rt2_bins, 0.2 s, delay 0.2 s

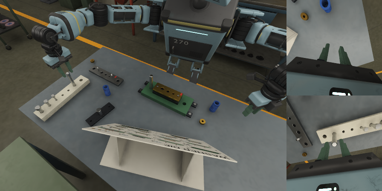R 599 -545 130, 0 0 -100, 98 -21 0, 33. L 512 332 132, 1 0 -100, -61 79 -1, 31. Base. Camera 961 49 650, -56 -25 -79, -38 93 -2

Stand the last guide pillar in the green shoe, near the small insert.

0 128 128 125 128 128 128 178 128 128 128 128 128 128 183 128 128 128
